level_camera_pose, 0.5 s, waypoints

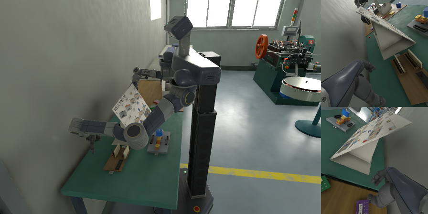R -247 701 1494, 0 100 0, -39 0 -92, 31, tips 15 24 124, 23 70 126, 6 70 126, -10 40 66, -21 39 59. L -387 681 817, 0 100 0, 3 0 -100, 88, tips 15 5 125, 24 -98 125, 7 -98 125, -10 -40 66, -21 -39 59. Base. Camera 805, -1 47 88, 100 2 0
R438675624500600500461500408031t500500500i500500500m500500500r500500500l500500500 L403670454500600500503500400088t500500500i500500500m500500500r500500500l500500500 B500500500

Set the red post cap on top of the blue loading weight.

R411686595491600501484500401031t500501500 L403670454500600500503500400087i500500501l500500499
